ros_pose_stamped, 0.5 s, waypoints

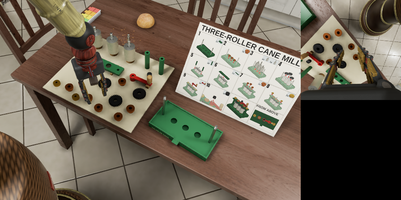R 437 225 118, 0 0 -100, -100 4 0, 50. Camera 356 -373 898, 26 51 -82, 90 -44 1
pose: {position: {x: 0.4373, y: 0.2248, z: 0.1180}, orientation: {x: 0.694, y: -0.720, z: 0.001, w: 0.002}}
gripper: {position: 0.0497}

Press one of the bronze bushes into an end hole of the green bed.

pose: {position: {x: 0.4347, y: 0.2273, z: 0.0695}, orientation: {x: 0.859, y: -0.512, z: 0.001, w: -0.001}}
